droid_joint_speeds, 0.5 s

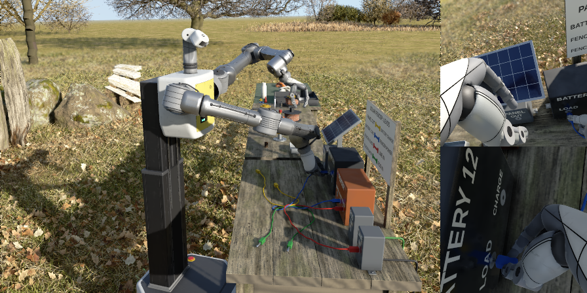R joints 80 -2 -88 52 -120 57 2, 636 256 62, 43 69 -59, 14 -69 -71, 1, tips 17 40 134, 18 65 135, 7 49 67, -11 47 60. L joints 79 101 -65 130 -106 72 -88, 497 339 373, 13 -21 -97, -85 -53 0, 17, tips 15 -27 134, 16 -74 135, 7 -47 80, -11 -44 71. Torso joints 787. Base. Camera 873 -1774 812, -34 89 -29, 94 35 -2

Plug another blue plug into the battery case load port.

[-0.01, -0.06, 0.04, -0.19, 0.04, -0.04, -0.14, 1.00, -0.002, 0.000, 0.000, 0.000, 0.000, 0.000, 0.000, 0.000, 0.000, 0.000, 0.000, 0.000, -0.01, -0.01, -0.01, -0.02, 0.00, -0.01, -0.01, 0.84, 0.000, 0.000, 0.000, 0.000, 0.000, 0.000, 0.000, 0.000, 0.000, 0.000, 0.000, 0.000, 0.000, -0.001, 0.000, -0.001]
